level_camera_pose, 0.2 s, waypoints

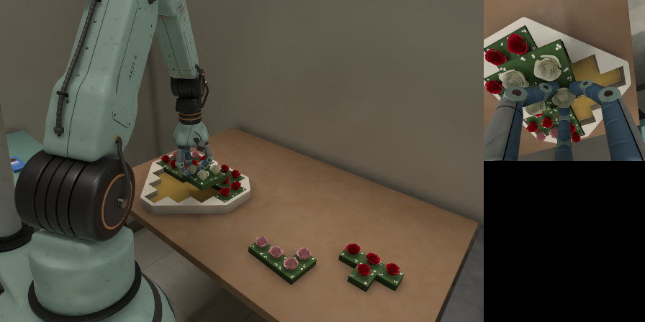R -125 498 840, 0 100 -2, -100 0 10, 20, tips 0 -17 145, 14 8 145, -17 9 146. Base. Camera 1421, 1 48 88, 100 -3 0
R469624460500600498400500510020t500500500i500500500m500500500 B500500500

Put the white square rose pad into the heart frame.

R467627462500600499400500506005t500508496i491495495m511492494
